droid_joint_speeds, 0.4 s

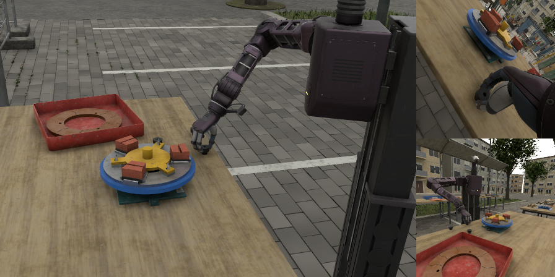R joints 79 60 -121 117 35 -25 42, 408 -153 23, 0 1 -100, 69 72 1, 24, tips 13 21 104, 20 57 105, 6 58 105, -8 34 53, -18 33 48. Torso joints 738. Base. Camera 200 1108 651, 14 -90 -42, -98 -17 4

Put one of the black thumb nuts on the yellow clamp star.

[0.07, 0.02, -0.02, 0.04, 0.06, -0.02, -0.03, 0.89, 0.000, 0.000, 0.000, 0.000, -0.002, 0.001, 0.000, 0.000, 0.000, 0.000, 0.000, -0.006, -0.001, 0.000, -0.006, 0.000, 0.000, 0.000, 0.000]
